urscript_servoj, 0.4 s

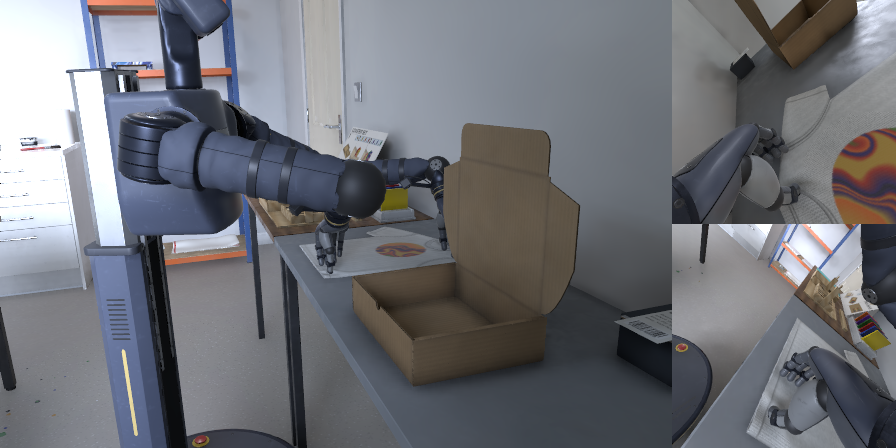R joints 78 5 -104 103 82 -42 -13, 301 162 16, 0 0 -100, -34 94 0, 46, tips 15 18 124, 21 79 125, 4 80 125, -12 78 122, -27 79 109. L joints 52 40 -45 65 89 -74 -62, 615 273 15, 1 0 -100, -34 94 0, 47, tips 15 -17 124, 21 -78 125, 4 -79 125, -12 -77 122, -28 -79 109. Torso joints 630. Base. Camera 419 -1044 433, -7 96 -25, 100 7 -4
servoj([1.3608, 0.0797, -1.8127, 1.7967, 1.4377, -0.7350, -0.2188]) # right
rq_move(132) # right
set_thumb([0.015, 0.018, 0.124]) # right
set_index([0.021, 0.079, 0.125]) # right
set_middle([0.004, 0.080, 0.125]) # right
set_ring([-0.012, 0.078, 0.122]) # right
set_little([-0.027, 0.079, 0.109]) # right
servoj([0.9155, 0.6979, -0.7822, 1.1280, 1.5522, -1.2904, -1.0791]) # left
rq_move(130) # left
set_thumb([0.015, -0.017, 0.124]) # left
set_index([0.021, -0.078, 0.125]) # left
set_middle([0.004, -0.079, 0.125]) # left
set_ring([-0.012, -0.077, 0.122]) # left
set_little([-0.028, -0.079, 0.109]) # left
set_torso([0.630])
set_base([0.000, 0.000, 0.0000])

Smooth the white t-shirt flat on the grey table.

servoj([1.3562, 0.0793, -1.8168, 1.7912, 1.4372, -0.7349, -0.2231]) # right
rq_move(208) # right
set_thumb([0.016, 0.034, 0.122]) # right
set_index([0.021, 0.066, 0.123]) # right
set_middle([0.004, 0.070, 0.124]) # right
set_ring([-0.012, 0.068, 0.122]) # right
set_little([-0.027, 0.070, 0.109]) # right
servoj([0.9120, 0.6926, -0.7850, 1.1170, 1.5501, -1.2871, -1.0858]) # left
rq_move(212) # left
set_thumb([0.016, -0.035, 0.122]) # left
set_index([0.021, -0.065, 0.124]) # left
set_middle([0.004, -0.069, 0.125]) # left
set_ring([-0.012, -0.067, 0.122]) # left
set_little([-0.028, -0.069, 0.109]) # left
set_base([0.000, 0.000, -0.0003])
